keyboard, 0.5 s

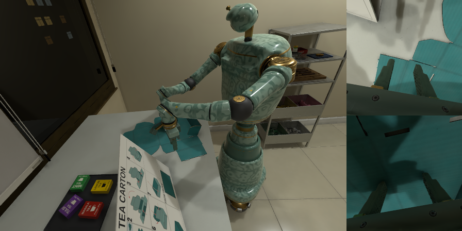R -93 614 836, 9 95 -31, 96 0 28, 70. L -69 564 603, 3 100 0, -32 1 95, 38. Base. Camera 631, -7 54 84, 99 13 0

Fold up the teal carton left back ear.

L> a12 f39 s12 e10
